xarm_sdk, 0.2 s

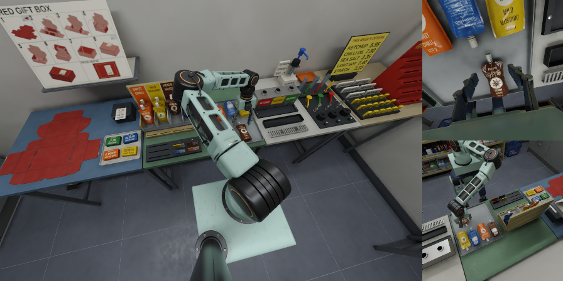R 466 -175 54, -21 0 -98, 2 -100 -1, 83. Base. Camera -15 122 758, 49 -10 -87, -20 -98 0
arm.set_servo_cartesian([465.6, -174.6, 54.5, -179.7, 11.8, 1.4])
arm.set_gripper_position(510)
base.move(0.0, 0.0, 0.0)

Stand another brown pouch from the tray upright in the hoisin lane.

arm.set_servo_cartesian([464.7, -174.4, 37.5, -179.7, 11.8, 1.4])
base.move(0.0, 0.1, 0.0)
